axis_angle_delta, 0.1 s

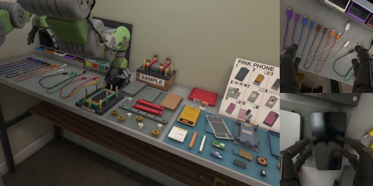R 616 40 16, 0 0 -100, -33 94 0, 80, tips 18 -46 147, 18 49 147, -18 50 147, -18 -48 147. L 496 480 145, 0 0 -100, 50 -87 0, 126, tips 18 74 147, 18 -74 147, -18 -74 147, -18 74 147. Base. Camera -201 -565 498, 77 43 -46, 54 -84 11

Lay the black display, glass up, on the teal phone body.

right position: 0.1 -0.4 0.0; gripper: 7.6; thumb: 0.0 0.1 0.0; index: 0.0 -0.4 0.0; middle: 0.0 -0.4 0.0; ring: 0.0 0.3 0.0
left position: 0.0 0.0 0.0
base: 0.0 0.0 0.0
